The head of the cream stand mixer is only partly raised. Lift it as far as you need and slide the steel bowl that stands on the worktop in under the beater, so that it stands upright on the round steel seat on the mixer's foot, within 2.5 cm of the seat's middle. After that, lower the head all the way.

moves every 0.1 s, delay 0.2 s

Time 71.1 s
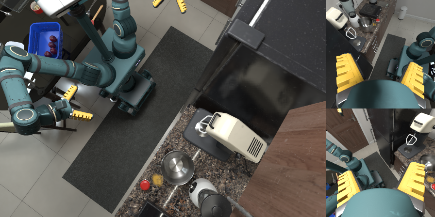C580 R425683289570556544551504414087e349688333 L506690391483564425406513532087e445687466

hold
R504504496500501500500 L500501496501501499500
R510510489501503501496 L501502489504501498494
R517517480502506502500 L503503479507502496500
R523523473503508502496 L505505470509504495495
R526528469503510502500 L506507464510504493500
R527530468503510502497 L507508461511504492494
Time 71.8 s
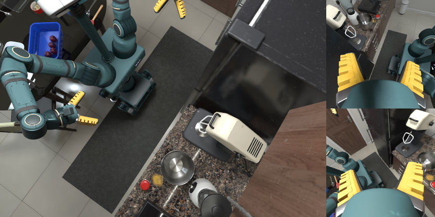C580 R430689283572557541546506411081e352687332 L507691385484570430408514536079e447685463

R527531467503511503500 L508508459510504491500
R527531467503511503496 L508508458509504491493
R527532468503511502500 L509508459508504490500
R526532469503510502496 L510509460508504490494
R525533469503510503500 L510509460507503490500
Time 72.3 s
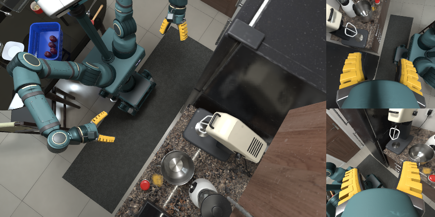C580 R445705265576558530528514405075e364683324 L511696363491584446414520547067e459681449

R525533469503511502495 L511509460505502489493
R525534469503511502500 L512510460504502489500
R524534470503511503496 L513511460503502489493
R524535469503511503500 L514511461503501489500
R524536469503511502496 L514511461502500488495
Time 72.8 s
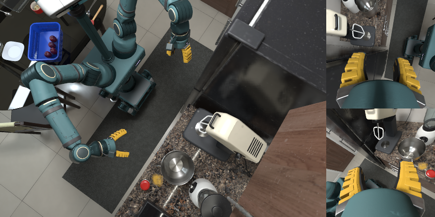C580 R459723249578560520509521403067e379683314 L518701341505590457422530554055e470680432

R523536470503511502500 L515511461500500488500
R523535472503511502500 L516511463499499488500
R523536472503511502500 L518511464499498488500
R522537471503510502500 L518512463498497487500
R522539471504510503500 L519513462497496487500
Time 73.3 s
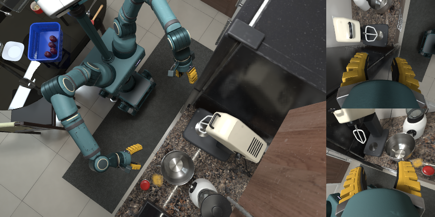C580 R472743233577563509488527404064e397687302 L526707320525588459430545555050e477682416

R522539472503511503500 L520513463496496487500
R521539472503511502500 L520513465496495487500
R521538473503511502500 L520512468495494487500
R520539473503511502500 L520512469494493487500
R519538474503510502500 L519511472494493488500
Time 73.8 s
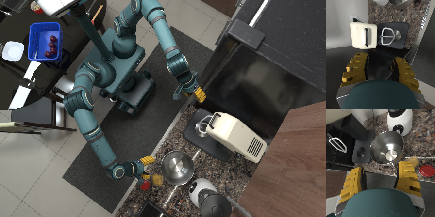C580 R483765217575567498469533411064e413698290 L537714300547577458439564547050e480686399

R517536476503509502500e526529485 L516510477495493490500
R515531480502508502500 L513508482496494493500
R512524485501507501500 L511505487496496494500
R508516489501505500500 L508504492497497495500
R505509494500503500500 L504502495
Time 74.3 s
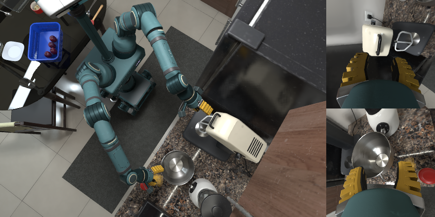C580 R492784204571570490453536419064e427714281 L546720287565564458446577534050e479691385

R502504498 L501500498499499499500
hold
R500499501500500500500 L500500501
L501500500500500500495
R503504497 L504503498
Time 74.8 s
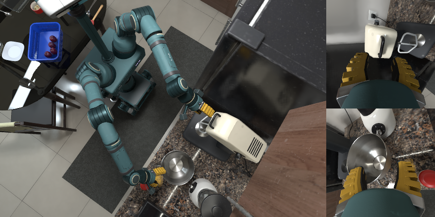C580 R494788202570570488450536421064e430718279 L547720285568560458449580531050e478692382

R507511494500500500497 L508508496501500500491
R512518492 L512513492
R516522489 L516516489500499500487
R518525488 L519518488
R518526488500500500497 L519518488500500500496
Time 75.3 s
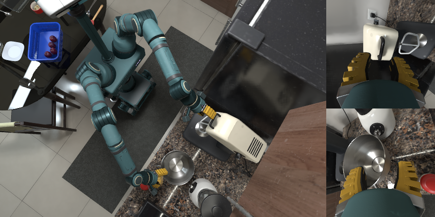C580 R498793200570570488450536421063e432723277 L551724282568560459448580531040e480695379

R516522490 L516515490
R511517492500501500460 L512511493500500500470
R507509495500501500460 L506506496
R503504498499500500460 L502503498
R501501499499500500475 L501501499
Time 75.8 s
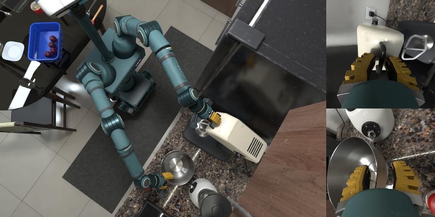C580 R506804194569571488450536421036e438740272 L560732277568561460448579532012e485703371

hold
R501500500 L501500500500500500497
R501500500501500499500
hold
hold
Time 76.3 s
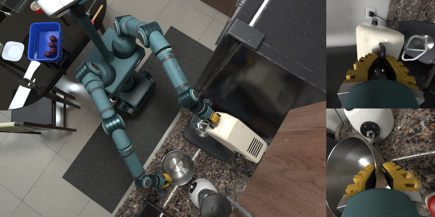C580 R506805194569571487450535421005e439742272 L560733277568561459448579531007e486704371

L503496499499500498500
L508489496497500496500
R501494501 L513482492496500494500
R501485501 L517478490495500492500
R501474503 L518477489495500491504
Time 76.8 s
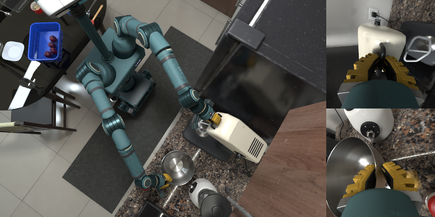C580 R506805194569571488450535421005e439742272 L562730276571557458451582529006e486704370

R501469507 L519477490495500491497
R503470510 L517479490495500492500
R503474512 L514483492495500494500
R502483509 L509490495497500496495
hold
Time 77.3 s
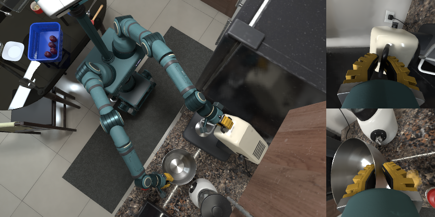C580 R508792197569571487450535421007e439733275 L572720270578542454464591522011e489713363

R499498501 L500495501499500499497
L499495502
R499498501502500498500
L499500502
hold
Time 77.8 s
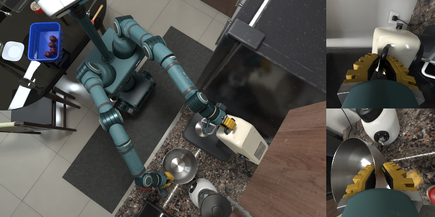C580 R508790198569571487450535421007e439729277 L574718269579540453466592521005e490716361

R499497502 L498497502
hold
hold
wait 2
R498497502502500498500
R498496502
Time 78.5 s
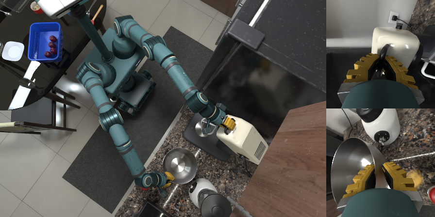C580 R509790198569571488450535421007e438730276 L574718268579539453467592521002e490716361

R498496502
hold
hold
R499497502
R504497508
R510497515502499499500
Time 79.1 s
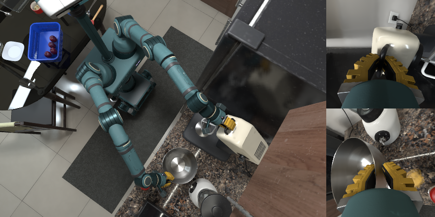C580 R508790198570571488450536421007e438729276 L574718268579539453467592521002e490716361

R518497523502498499500
R523497529502498499500
R527497535503497499500
R527497535503497499500e515492518
R528497536503497499500e516493518
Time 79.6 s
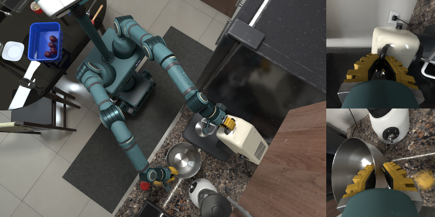C580 R516790207570571490452537420007e441726281 L574718268579539453467592521002e490716361

R528497535503497499500e513495515
R528497535503497499500e511496514
R528498536502497499500e512497514
R529497535502497499500e512498515
R528497534503497499500e513500514
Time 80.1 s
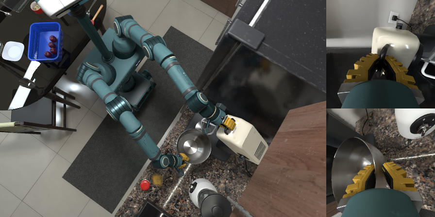C580 R532789226570571496456539419007e449722290 L574718268579539453467592521002e490716361

R528497534503497499500e513502514
R528498534503498499500e513503514
R525500529503498499500e512506511
R518503522502498499500e509506507
R510506514502498499500e505506502
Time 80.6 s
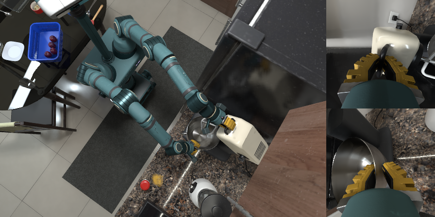C580 R548790245570571501460540418007e457722299 L574718268579539453467592521002e490716361

R504507507e502506498
R500506502e500504497
R500504501500500500540e499502497
R500501502500500500540e499501498
R499500502501500499540
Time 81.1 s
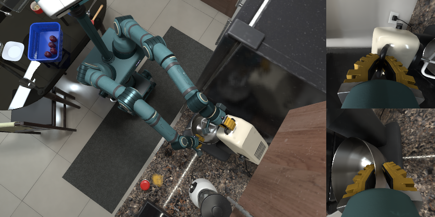C580 R554794251570571503462541417007e461726301 L574718268579539453467592521002e490716361

R498500501501500499540
R499499501501500499540
R499500501500500500532
R499500501500500500500
hold
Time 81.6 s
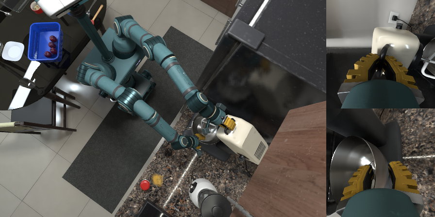C580 R554794251570572503462541417046e461726300 L574718268579539453467592521002e490716361

hold
hold
R494492503
R487484506
R478474508
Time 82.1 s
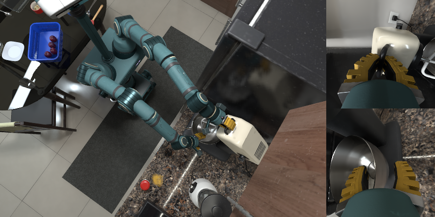C580 R554794251570572503462541417055e461726300 L574718268579539453467592521002e490716361

R470470507
R460472500
R456480494
R455484489
R457486489
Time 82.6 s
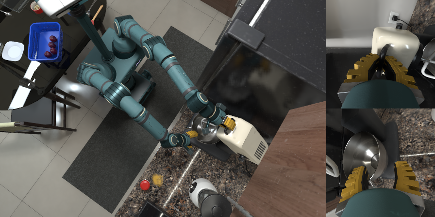C580 R538781253570571503462541417055e449710302 L574718268579539453467592521002e490717361

R466489491
R477493494
R488497497
hold
hold
